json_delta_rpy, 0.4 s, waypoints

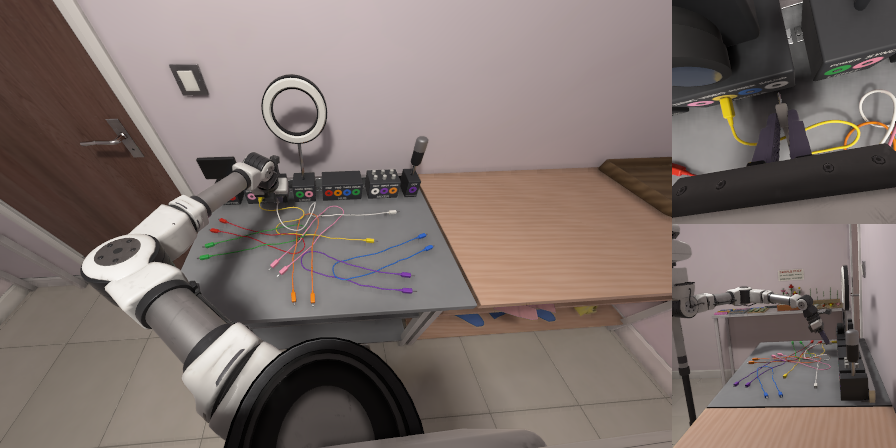R 889 148 863, 44 -2 -90, -4 -100 0, 12. Base. Camera 249 -7 1413, 67 -6 -74, -9 -100 0

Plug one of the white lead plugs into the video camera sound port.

{"arm": {"position": {"x": 4.0, "y": 1.5, "z": -12.4}, "rotation": {"roll": 0.1, "pitch": -0.1, "yaw": 0.5}, "grip": 0.00}}
